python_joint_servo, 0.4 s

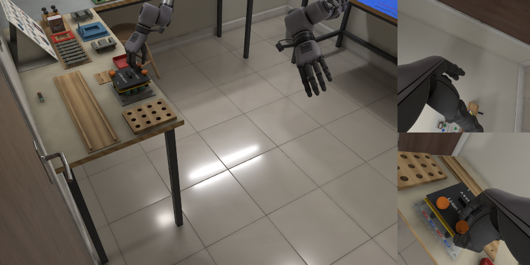R joints -42 20 98 -17 -26 52, 213 -413 898, -1 -1 -100, 93 -36 0, 28, tips 15 25 124, 22 68 126, 5 69 125, -11 40 66, -27 38 59. L joints -10 20 122 159 57 -169, 480 332 1119, 34 53 -78, -92 2 -39, 96, tips 15 12 123, 26 -105 124, 5 -106 125, -16 -106 122, -40 -102 103. Torso joints 698. Base. Camera 1427 305 1778, -68 -25 -69, -32 95 -2
right.servo_j([-0.727, 0.355, 1.716, -0.292, -0.462, 0.906])
right.gripper.move(0.028)
right.move_thumb(0.015, 0.025, 0.124)
right.move_index(0.022, 0.068, 0.126)
right.move_middle(0.005, 0.069, 0.125)
right.move_ring(-0.011, 0.040, 0.066)
right.move_little(-0.027, 0.038, 0.059)
left.servo_j([-0.173, 0.347, 2.132, 2.772, 0.989, -2.955])
left.gripper.move(0.096)
left.move_thumb(0.015, 0.012, 0.123)
left.move_index(0.026, -0.105, 0.124)
left.move_middle(0.005, -0.106, 0.125)
left.move_ring(-0.016, -0.106, 0.122)
left.move_little(-0.040, -0.102, 0.103)
torso.move(0.698)
base.move(0.000, 0.000, 0.000)

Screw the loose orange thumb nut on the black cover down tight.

right.servo_j([-0.753, 0.576, 1.793, 0.637, -0.374, -0.216])
right.move_middle(0.005, 0.068, 0.125)
right.move_little(-0.027, 0.038, 0.060)
left.servo_j([-0.174, 0.347, 2.133, 2.770, 0.988, -2.956])
